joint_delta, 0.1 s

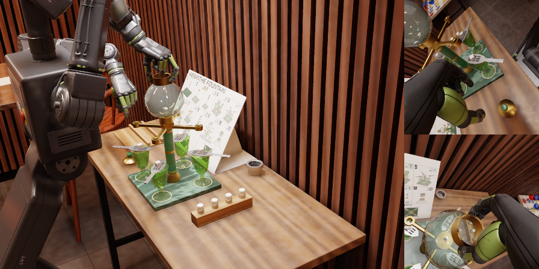R joints 158 -12 -122 105 126 -70 124, 363 38 393, 1 1 -100, 78 -63 0, 51, tips 14 13 124, 23 80 126, 5 79 126, -10 42 56, -22 42 51. L joints 90 89 -100 124 118 -62 -65, 297 277 215, 0 0 -100, 0 100 0, 30, tips 15 -16 125, 15 -78 126, 7 -44 74, -10 -40 66, -21 -39 60. Torso joints 441. Base. Camera -186 -1270 858, 42 80 -43, 87 -49 -7

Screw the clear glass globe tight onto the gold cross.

R393470530367550292703485t505522497i499489499m500490498r499500501l501499501 L500500500500501500500500t500500500i500500500m500500500r500500500l501500499
